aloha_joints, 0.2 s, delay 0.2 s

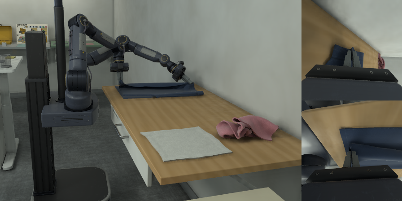R joints -87 55 -48 96 5 75 -54, 318 40 914, 2 -42 -91, 100 5 0, 3. L joints 2 63 29 60 -15 19 28, 748 -27 919, 60 -59 -54, 6 -64 77, 5. Torso joints 436. Base. Camera 80 -1833 1354, 22 93 -28, 98 -22 3
[0.041, 1.097, 0.509, 1.045, -0.268, 0.337, 0.491, 0.04, -1.521, 0.958, -0.843, 1.667, 0.095, 1.311, -0.936, 0.03, 0.436, 0.000, 0.000, 0.000]

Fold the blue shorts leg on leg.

[0.048, 1.097, 0.514, 1.045, -0.267, 0.341, 0.484, 0.36, -1.521, 0.957, -0.843, 1.667, 0.096, 1.313, -0.936, 0.03, 0.436, 0.000, 0.000, 0.000]
